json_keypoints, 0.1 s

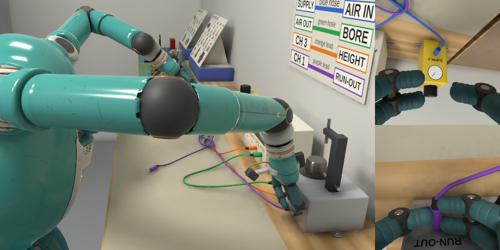R 613 -232 42, 28 1 -96, 0 100 1, 4, tips 0 -13 130, 12 8 131, -12 10 132. L 465 384 174, 70 23 -67, -28 96 4, 23, tips 0 20 129, 12 -20 131, -12 -19 130. Base. Camera 272 -952 512, 13 93 -34, 99 -13 2
{"right": {"points": [579.7, -234.1, 157.0, 612.9, -244.6, 41.5, 612.9, -220.2, 41.9], "thumb": [0.0, -12.7, 130.1], "index": [11.5, 7.9, 130.9], "middle": [-11.5, 9.7, 131.9]}, "left": {"points": [381.1, 356.3, 254.7, 459.2, 404.9, 174.7, 471.3, 363.6, 173.0], "thumb": [0.0, 20.5, 129.4], "index": [11.5, -19.9, 130.8], "middle": [-11.5, -19.4, 130.4]}, "base": [0.0, 0.0, 0.000]}

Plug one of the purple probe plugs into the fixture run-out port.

{"right": {"points": [588.3, -234.5, 156.9, 622.9, -242.4, 41.8, 622.8, -222.4, 42.1], "thumb": [0.0, 6.3, 116.3], "index": [11.5, -7.1, 121.1], "middle": [-11.5, -8.3, 120.8]}, "left": {"points": [383.3, 356.0, 253.9, 461.2, 404.6, 173.6, 473.3, 363.4, 171.9], "thumb": [0.0, 21.1, 129.3], "index": [11.5, -20.0, 130.8], "middle": [-11.5, -19.3, 130.5]}, "base": [0.2, 0.0, 0.000]}
